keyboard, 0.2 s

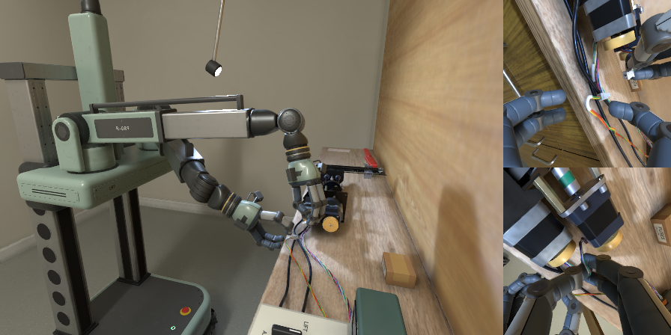R 146 307 627, 20 93 -30, 57 -35 -74, 0, tips 0 -2 144, 12 1 146, -12 2 145. L 87 362 630, 85 47 -21, 29 -78 -56, 46, tips 0 32 130, 12 -31 131, -12 -31 131. Camera 1224, 0 27 96, 100 0 0

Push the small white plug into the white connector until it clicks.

L> d2 f6 s1 k1
